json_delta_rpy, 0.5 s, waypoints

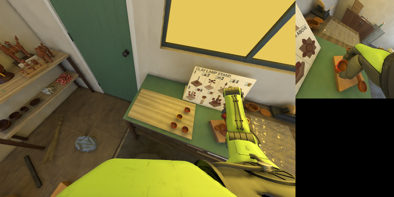R 440 -554 940, 4 3 -100, -56 -83 -5, 34, tips 16 21 125, 24 71 125, 6 69 125, -10 44 55. Base. Camera 121 2 1585, 56 2 -83, 3 -100 0

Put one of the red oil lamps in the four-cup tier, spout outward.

{"arm": {"position": {"x": -0.5, "y": -0.3, "z": -5.0}, "grip": 0.21, "thumb": {"thumb_x": 0.0, "thumb_y": 6.0, "thumb_z": -1.0}, "index": {"index_x": -1.0, "index_y": -4.0, "index_z": -1.0}, "middle": {"middle_x": 0.0, "middle_y": -3.0, "middle_z": -1.0}, "ring": {"ring_x": 0.0, "ring_y": 0.1, "ring_z": 0.0}}}
